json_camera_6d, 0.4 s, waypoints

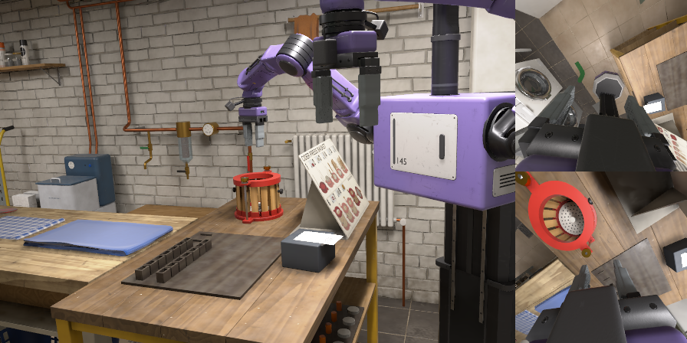R -12 -98 1597, 5 98 19, 69 10 -72, 45. L 135 -85 717, 6 98 19, -49 -14 86, 94. Base. Camera 494, -6 -98 -19
{"right": {"position": [-0.012, -0.098, 1.597], "rotation": [0.726, -0.161, 0.668, 0.686, 0.102, -0.721], "gripper": 0.045}, "left": {"position": [0.135, -0.085, 0.717], "rotation": [-0.868, 0.142, -0.476, -0.493, -0.135, 0.859], "gripper": 0.094}, "base": [0.000, 0.000, 0.000]}

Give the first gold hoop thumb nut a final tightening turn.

{"right": {"position": [-0.003, -0.117, 1.587], "rotation": [0.724, -0.164, 0.670, 0.687, 0.093, -0.720], "gripper": 0.045}, "left": {"position": [0.135, -0.085, 0.717], "rotation": [-0.868, 0.141, -0.476, -0.494, -0.135, 0.859], "gripper": 0.094}, "base": [0.000, 0.000, 0.000]}
